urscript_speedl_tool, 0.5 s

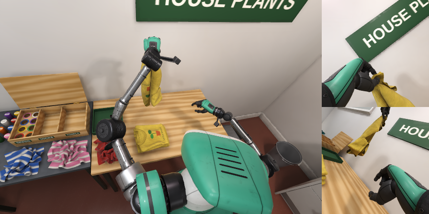R 319 776 661, -54 74 41, -59 -68 44, 21, tips 15 22 124, 15 72 125, 7 43 74, -10 41 66, -22 39 60. L 11 397 702, 0 74 67, 1 67 -74, 0, tips 16 -43 122, 16 -59 124, 7 -45 62, -10 -43 56, -22 -42 51. Base. Camera 971, 8 76 64, 99 -10 0

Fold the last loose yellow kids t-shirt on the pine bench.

speedl(in_tool([0.001, 0.000, 0.000, 0.00, 0.00, 0.00]), a=5) # right
rq_move(200) # right
set_thumb([0.000, 0.000, 0.000]) # right
set_index([0.000, 0.000, 0.000]) # right
set_middle([0.000, 0.000, 0.000]) # right
set_ring([0.000, 0.000, 0.000]) # right
set_little([0.000, 0.000, 0.000]) # right
speedl(in_tool([-0.001, 0.000, 0.000, 0.00, 0.00, 0.00]), a=5) # left
rq_move(254) # left
set_thumb([0.000, 0.000, 0.000]) # left
set_index([0.000, 0.000, 0.000]) # left
set_middle([0.000, 0.000, 0.000]) # left
set_ring([0.000, 0.000, 0.000]) # left
set_little([0.000, 0.000, 0.000]) # left
set_base([-0.005, -0.060, -0.002])
